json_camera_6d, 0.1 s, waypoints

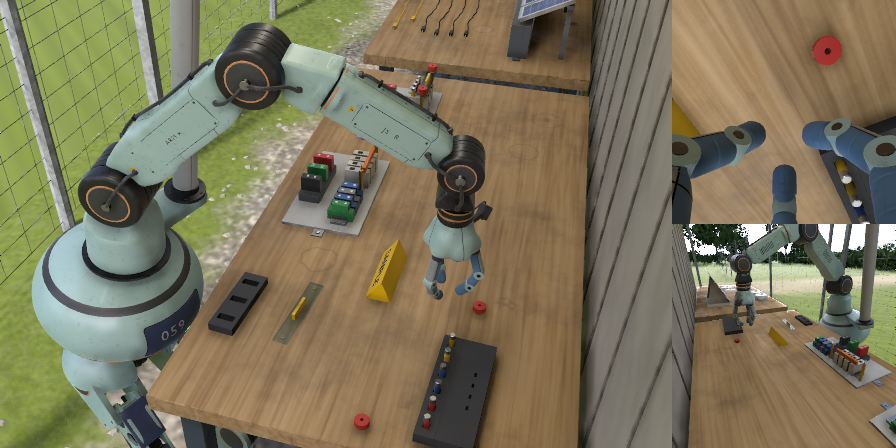R 195 108 1276, 0 79 61, 27 59 -76, 30, tips 0 -23 147, 20 12 146, -20 12 146. Base. Camera 935, 0 -80 -60
{"arm": {"position": [0.195, 0.108, 1.276], "rotation": [0.963, -0.167, 0.213, 0.270, 0.590, -0.761], "gripper": 0.030, "thumb": [0.000, -0.023, 0.147], "index": [0.020, 0.012, 0.146], "middle": [-0.020, 0.012, 0.146]}, "base": [0.000, 0.000, 0.000]}

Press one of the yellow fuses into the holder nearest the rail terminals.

{"arm": {"position": [0.198, 0.152, 1.223], "rotation": [0.981, -0.121, 0.152, 0.194, 0.591, -0.783], "gripper": 0.030, "thumb": [0.000, -0.024, 0.147], "index": [0.020, 0.011, 0.146], "middle": [-0.019, 0.011, 0.146]}, "base": [0.000, 0.000, 0.000]}
